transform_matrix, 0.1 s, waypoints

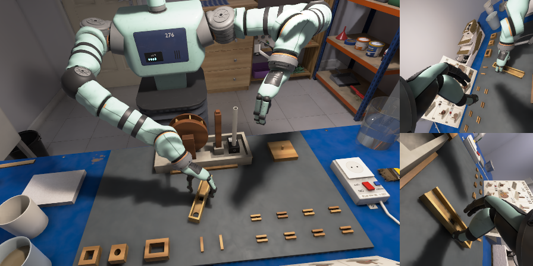R 534 92 55, 23 -8 -97, 34 94 0, 50, tips 13 8 104, 17 70 105, 3 71 105. L 498 273 310, 0 0 -100, -82 57 0, 32, tips 12 -17 104, 18 -62 106, 4 -61 105. Base. Camera 933 106 650, -75 0 -66, 7 99 -7
right matrix: -0.912 0.343 0.226 0.534 0.332 0.939 -0.084 0.092 -0.241 -0.002 -0.970 0.055; gripper: 0.050; thumb: 0.013 0.008 0.104; index: 0.017 0.070 0.105; middle: 0.003 0.071 0.105
left matrix: -0.570 -0.822 -0.002 0.498 -0.822 0.570 -0.004 0.273 0.005 -0.001 -1.000 0.310; gripper: 0.032; thumb: 0.012 -0.017 0.104; index: 0.018 -0.062 0.106; middle: 0.004 -0.061 0.105
base: 0.000 0.000 0.000

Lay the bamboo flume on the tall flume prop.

right matrix: -0.910 0.349 0.225 0.533 0.340 0.937 -0.080 0.091 -0.239 0.003 -0.971 0.046; index: 0.018 0.070 0.105
left matrix: -0.572 -0.821 0.003 0.498 -0.821 0.572 0.001 0.273 -0.003 -0.002 -1.000 0.310; gripper: 0.033; thumb: 0.013 -0.017 0.104; index: 0.019 -0.062 0.106; middle: 0.003 -0.061 0.105
